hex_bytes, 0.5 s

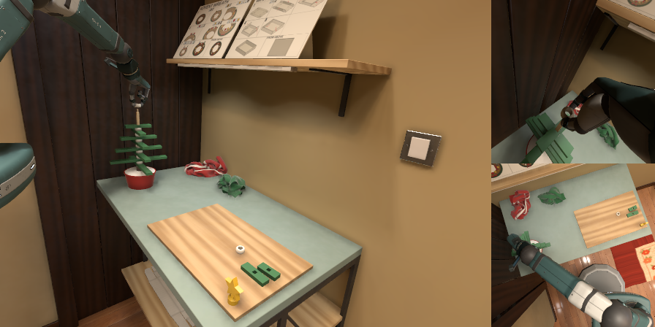R -456 141 1176, -25 96 16, 54 0 84, 11, tips 15 30 125, 15 66 125, 7 45 63. Base. Camera 520, 2 30 95, 100 -8 0

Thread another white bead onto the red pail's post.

75D7E899E7CB7F17D5FFF800800800800800800800800800800800800
